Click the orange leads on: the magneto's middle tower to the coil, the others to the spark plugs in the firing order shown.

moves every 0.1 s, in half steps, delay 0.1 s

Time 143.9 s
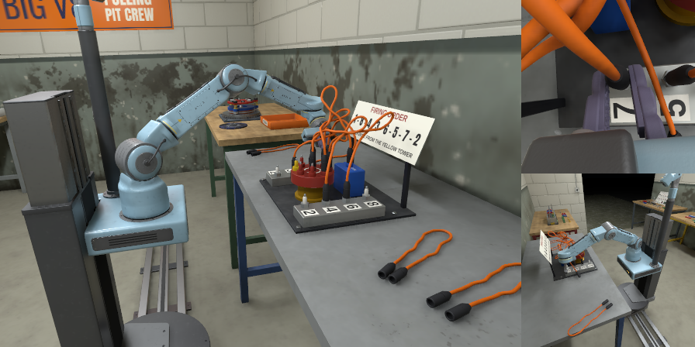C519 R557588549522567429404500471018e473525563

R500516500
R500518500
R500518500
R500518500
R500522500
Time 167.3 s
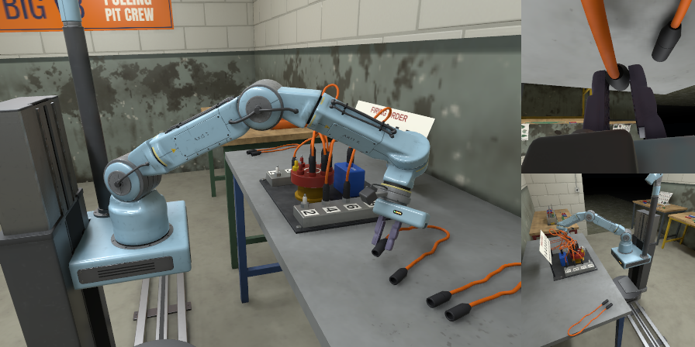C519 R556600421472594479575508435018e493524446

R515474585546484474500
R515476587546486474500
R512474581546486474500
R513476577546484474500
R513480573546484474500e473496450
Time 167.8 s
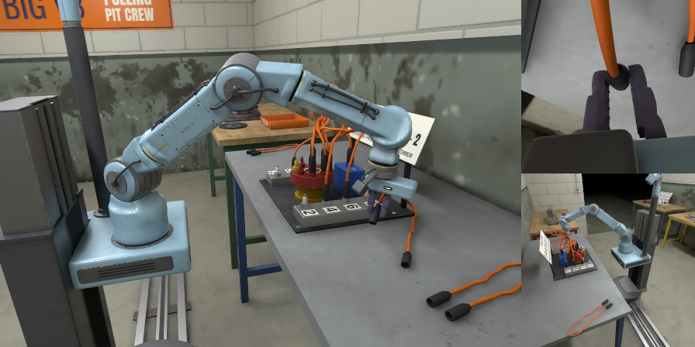C519 R560592445499597523588512453018e484515438

R513482573547486476500
R514482579547486476500
R517480586546484474500
R518480590546484474500
R517484584545486476500
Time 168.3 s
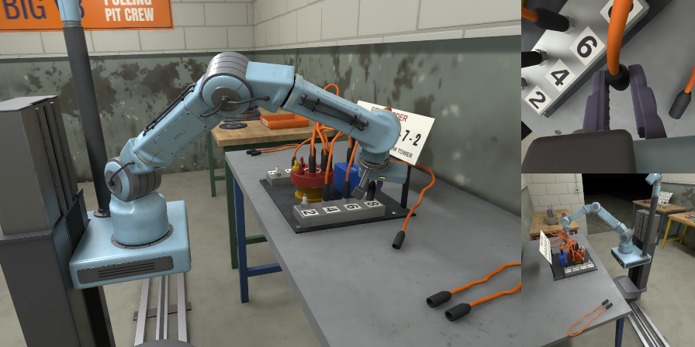C519 R564586465513580558595507469018e481519427

R512492571535490480500
R511500555528492485500
R507502531
R504502510506498497500
hold
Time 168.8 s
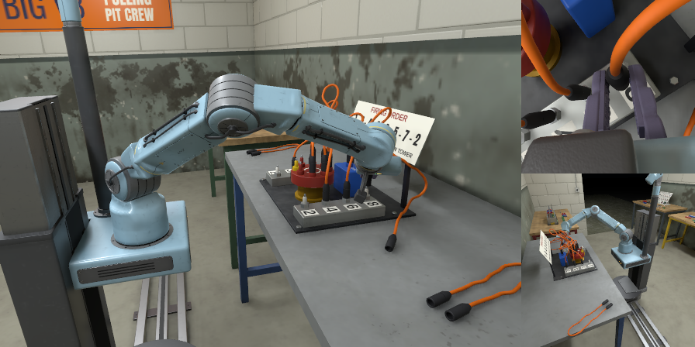C519 R567584480517561577598500478018e483527421

hold
hold
hold
R500502500
hold
hold
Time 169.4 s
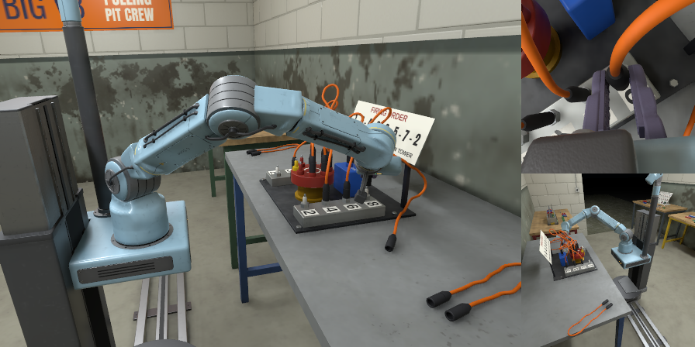C519 R567585480517561577598500478018e483527421

hold
R501500508
R503502516
R506504521
R505504519502500500500
R504506513
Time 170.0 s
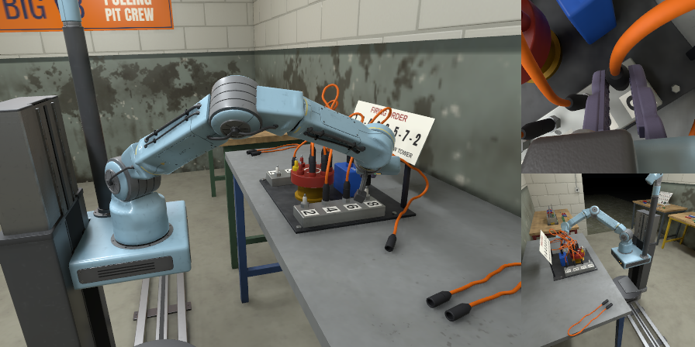C519 R568586484517561578598500478018e484528423

R501510508
R501512504
R500512500
R500512500
R500514500
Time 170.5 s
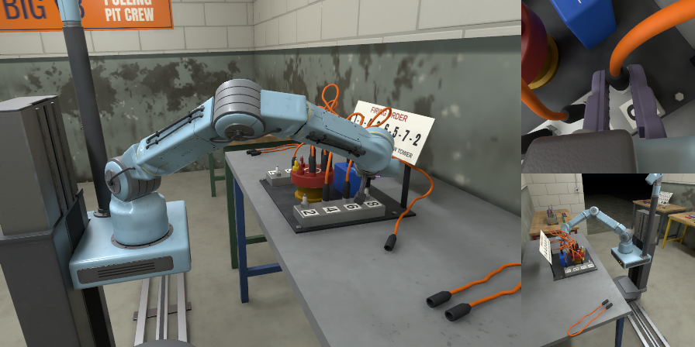C519 R568588485517561578598500478018e485529423

R500516500
R500518500
R500522500
R500528500
R500536500
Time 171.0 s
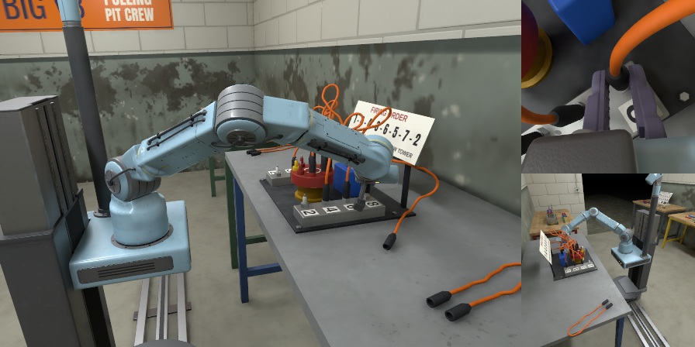C519 R568594485517561578598500478018e487533422

R500544500
R500548500
R500544500
R500524502
R502498502
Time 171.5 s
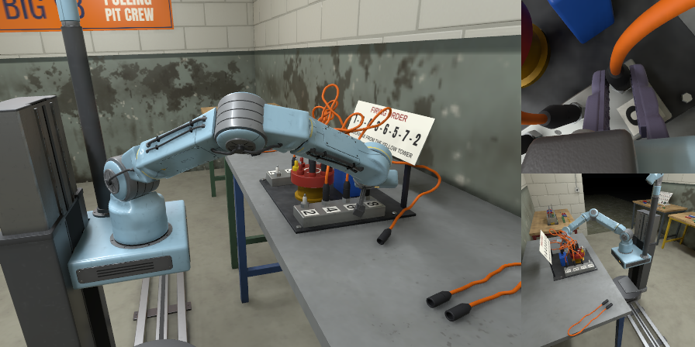C519 R568595485518558579598499478018e487534420

R500492502
R500488502
hold
hold
hold
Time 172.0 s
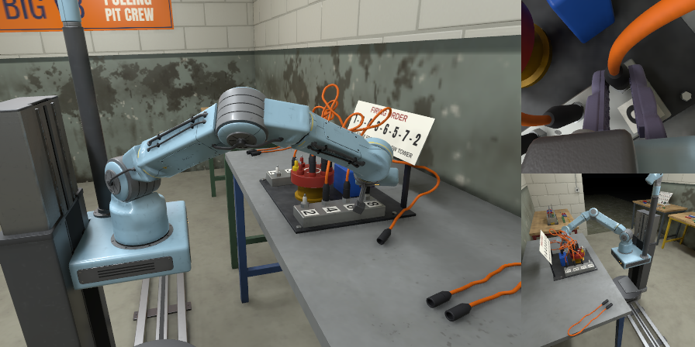C519 R568594485517561578598500478018e487532422

R500508500500500498500
R500518500498500498500
R500534500
R500548500
R502552500
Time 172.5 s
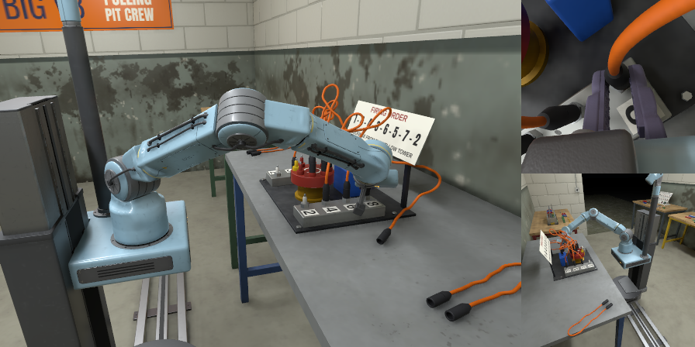C519 R568595485519560578597499478018e487534421

R502548500
R502524500
R502494500
R500486500494500501500
R500482500
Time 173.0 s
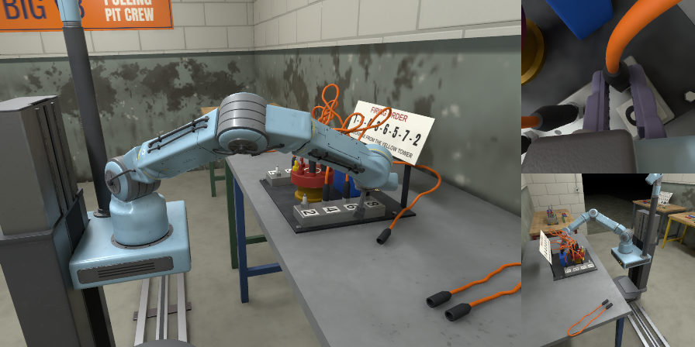C519 R568596485518560578598500478018e487533422

hold
hold
hold
R500500502500500500510
R500500500500500500507
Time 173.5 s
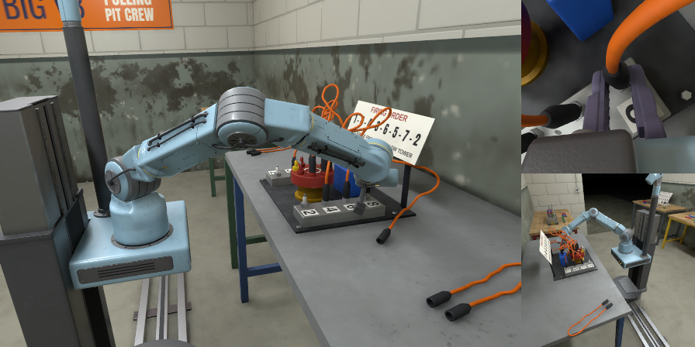C519 R568595485517561577598500478020e487532422

R500500500
hold
hold
R498498502492500501500
R498494502487500504500
